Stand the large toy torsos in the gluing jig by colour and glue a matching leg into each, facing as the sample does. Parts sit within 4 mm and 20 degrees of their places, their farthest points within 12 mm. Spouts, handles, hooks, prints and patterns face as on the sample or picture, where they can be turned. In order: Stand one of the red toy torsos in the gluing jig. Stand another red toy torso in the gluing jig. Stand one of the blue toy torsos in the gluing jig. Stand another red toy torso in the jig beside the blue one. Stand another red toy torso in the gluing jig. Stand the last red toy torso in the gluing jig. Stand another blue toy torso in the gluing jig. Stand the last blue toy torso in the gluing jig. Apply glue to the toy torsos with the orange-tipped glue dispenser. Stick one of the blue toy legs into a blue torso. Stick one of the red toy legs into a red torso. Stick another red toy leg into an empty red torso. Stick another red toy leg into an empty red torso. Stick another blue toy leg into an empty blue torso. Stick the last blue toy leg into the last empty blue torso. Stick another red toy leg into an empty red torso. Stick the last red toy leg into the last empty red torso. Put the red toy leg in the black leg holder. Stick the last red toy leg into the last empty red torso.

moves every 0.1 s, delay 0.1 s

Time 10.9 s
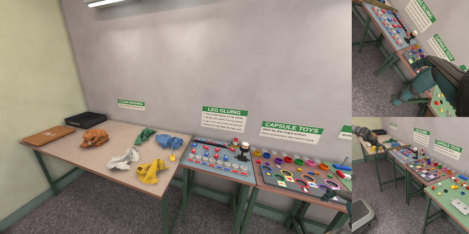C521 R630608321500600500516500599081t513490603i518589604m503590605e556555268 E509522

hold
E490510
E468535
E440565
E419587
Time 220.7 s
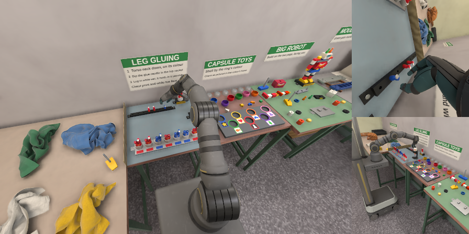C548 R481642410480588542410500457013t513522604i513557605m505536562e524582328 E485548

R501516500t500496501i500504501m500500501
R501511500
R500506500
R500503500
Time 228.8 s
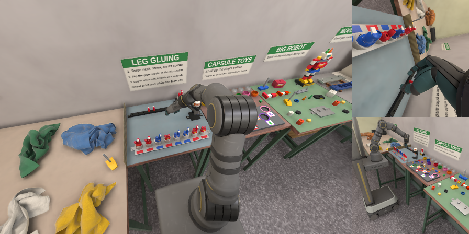C548 R489633381484589543407501464017t513519604i513560605m506536562e528556305 E485548

R450500551501494501500
R451500550501494501500
R455500546501495500500
R462501539501495500500
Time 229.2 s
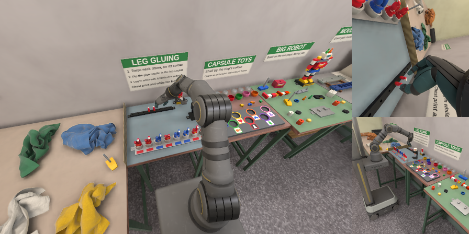C548 R475633395481589542409501459017t513519604i513560605m506536562e524566316 E485548

R472507529500495500500
R483515518500495500500
R491520510500495500500
R497520504501496501500
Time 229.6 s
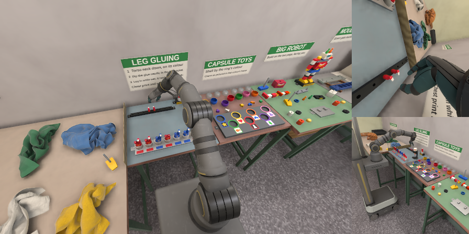C548 R464635405479589541411501454017t513519604i513560605m506536562e517581326 E485548

R499516502501497501500
R501509501
R501504500500499500500
hold
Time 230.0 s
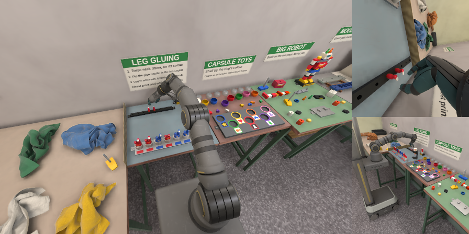C548 R463641407477588541413500450017t513519604i513560605m506536562e517586329 E485548

hold
hold
R501506500500497500500t500502500i500497500
R501512499500494500500t500504499i500496499
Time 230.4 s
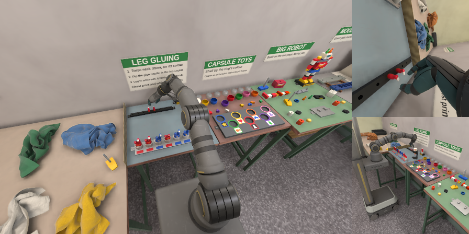C548 R463641406477589540413501450017t513519604i513560605m506536562e517587329 E485548

R501518499500494500500t501512498i501488497m500500498
R500519499t500501500i500499500m499500500
R500516500t501507498i501492498m500500499
R500511500t499496501i499505501m500500501
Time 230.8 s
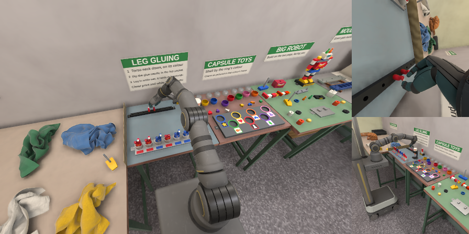C548 R463647406475589539416501445008t513525603i513554604m505536561e517591330 E485548

R501506500i499504501
hold
hold
R500500500
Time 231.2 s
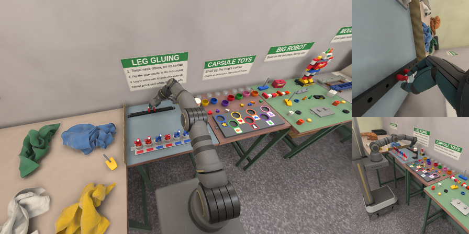C548 R463649406475589539416501445012t513522604i513557605m505536562e517592331 E485548

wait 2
Rt500505500i500495500
hold
Ri500495500
Rt500504500i501495500
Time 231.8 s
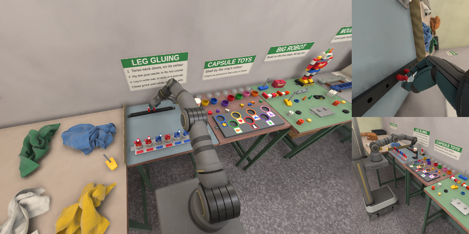C548 R463649406475589539416501445007t513526604i513553605m505536562e516592331 E485548

Ri501495500
Rt500503500i501495500
Rt500504500i500495500
Rt500502500i500497499
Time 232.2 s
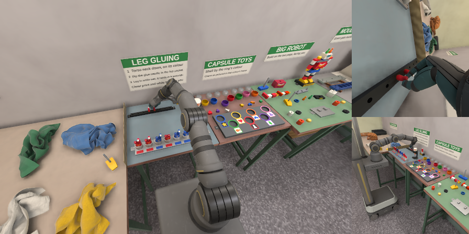C548 R463649406475589539416501445002t513528604i514549606m505536562e516592331 E485548

Rt500503499i500496498m500500498
Rt500506498i501493498
R501497500i501494499m500500497
R501494500t501506499
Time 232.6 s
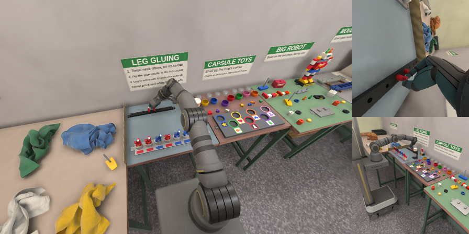C548 R463649406475589539416501445001t512529604i513548606m506536560e516592331 E485548

R501487500
R500479500
R500469500500503501500i501494498m500500499
R500459499500508501500
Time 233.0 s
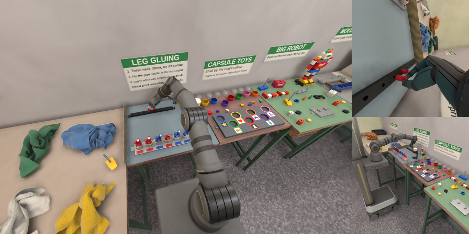C548 R463645406475589539416501445001t513529605i513548606m506536559e517591330 E485548

R500452499500514500500
R500447498500520500500e498455476
R501448498500523500500
R503452497500525500500
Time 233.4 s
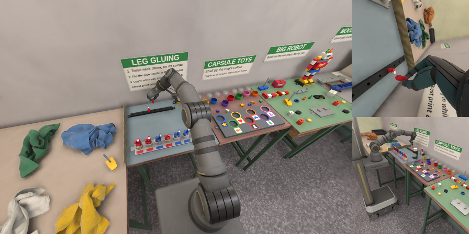C548 R463630406481588543409500459001t513529605i513548606m506536558e517581326 E485548

R505459496500526500500
R508467495500527500500i501494498m500500499
R509477494501527500500
R511486493501527500500
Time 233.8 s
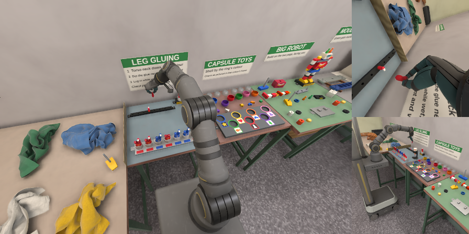C548 R465617405494588546401501487001t513529605i514548606m506536558e516567316 E485548

R513492492500526500500
R516496490500526500500
R518498489500526500500
R520499488500527500500
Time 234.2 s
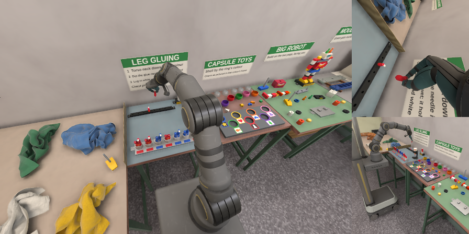C548 R470614402508588546401501516001t513529605i514548606m506536557e516559307 E485548

R521499488500527500500
R523500487500526500500
R525500486500526500500
R528500484500526500500
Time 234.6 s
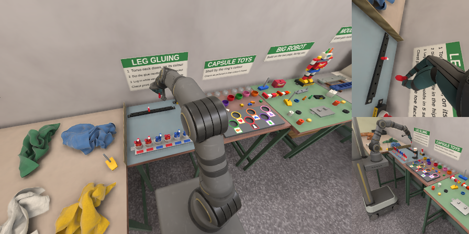C548 R477614398521588542411501545001t513529605i514548606m506536557e515554298 E485548

R530499483500527500500
R532499482500527500500
R534499481500527500500
R536499481500527500500
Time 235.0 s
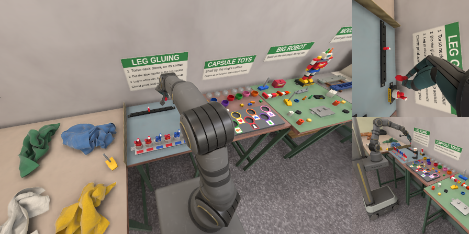C548 R487614392533588534427501569001t513529605i514548606m506536557e514551289 E485548

R538500480500527500500e501494476
R540500479500527500500e503494478
R541499478501527500500
R542499478500527500500
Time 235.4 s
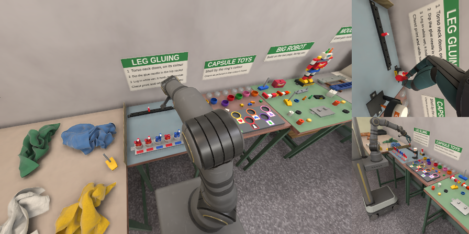C548 R499614385541588523450500587001t513529605i514548606m506536557e515548282 E485548

R541500478500527500500
R540500479500527500500
R538500480500527499500e512498492
R537500482500527499500e497500491
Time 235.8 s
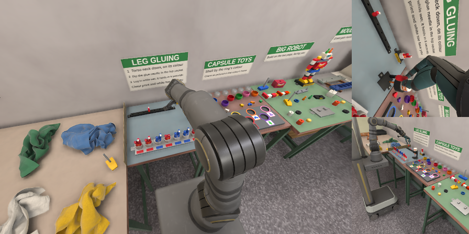C548 R512614378546588510478500598001t513529605i514548606m506536557e520547277 E485548

R534500482500527499500
R532499483500527500500
R530499484500527500500
R529499486500527500500
